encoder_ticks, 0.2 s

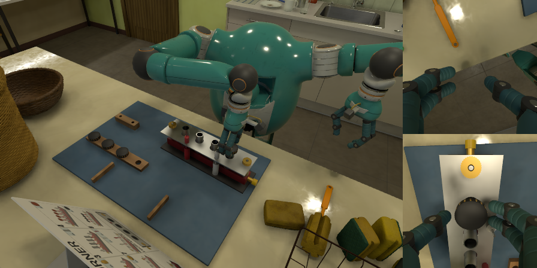R joints 105 37 -67 99 -81 98 -82, 414 -3 137, 0 -1 -100, 97 -24 0, 49, tips 0 -34 145, 12 32 146, -12 32 147. L joints 114 102 -81 129 -63 93 -78, 318 313 190, -1 0 -100, -64 -77 1, 37, tips 0 28 146, 12 -27 147, -12 -26 146. Torso joints 468. Base. Camera 970 66 683, -71 -21 -67, -31 95 2
3238,2473,1290,3173,1123,3159,1120,49,0,-34,145,12,32,146,-12,32,147,3346,3209,1132,3516,1328,3111,1162,37,0,28,146,12,-27,147,-12,-26,146,468,0,0,2048

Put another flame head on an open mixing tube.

3241,2473,1292,3171,1126,3161,1120,49,0,-34,145,12,32,146,-12,33,147,3346,3209,1132,3516,1328,3111,1162,37,0,28,146,12,-27,146,-12,-26,146,468,0,0,2048
